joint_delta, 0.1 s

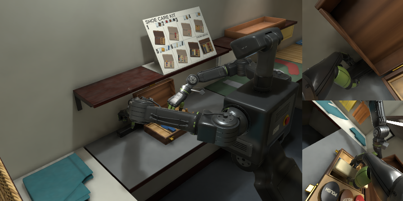R joints 84 37 -97 90 117 -39 -50, 503 -35 92, 9 18 -98, 9 98 19, 35, tips 15 21 124, 24 70 125, 6 71 125, -10 42 56, -22 41 51. L joints 94 24 -121 68 60 -35 66, 686 153 61, 13 -1 -99, -99 8 -13, 50, tips 15 -14 124, 24 -79 125, 7 -80 125, -10 -40 66, -21 -39 60. Torso joints 392. Base. Camera -369 923 913, 65 -59 -48, -70 -72 -6

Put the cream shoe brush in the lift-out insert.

R510481488480485487511485t502519495i499489498m500491497r500500500l501500500 L500500500501500500500501t500501500i500500500m500500500r500500500l500500500 B500500500
